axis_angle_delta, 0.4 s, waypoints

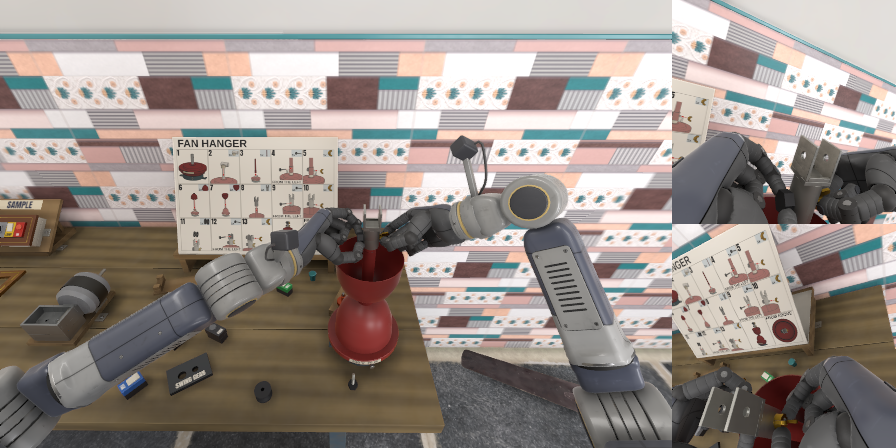R 527 -72 1038, -20 85 -49, 92 -1 -39, 0, tips 19 36 106, 18 58 107, 7 45 62, -10 43 56, -22 42 51. L 536 -48 1042, 18 -89 -43, -93 -1 -36, 5, tips 18 -32 107, 18 -60 108, 7 -45 62, -11 -42 56, -22 -42 51. Base. Head 0 36. Camera 122 0 1379, 81 0 -59, 0 -100 0

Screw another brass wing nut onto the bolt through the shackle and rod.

right position: -0.2 0.0 0.3; rotation: -0.03 1.00 -0.07 21.5; gripper: 0.1; thumb: 0.1 0.7 -0.3; index: 0.1 -0.8 -0.4; middle: 0.0 0.0 0.1; ring: 0.0 0.0 0.0; little: 0.1 -0.1 0.1
left position: 0.1 0.0 0.1; rotation: 0.06 -1.00 0.05 8.9; gripper: 0.0; thumb: 0.2 -1.7 -0.9; index: 0.3 1.5 -0.9; middle: 0.0 0.1 0.0; ring: 0.0 0.0 0.0; little: 0.0 0.0 0.0
base: 0.0 0.0 0.0
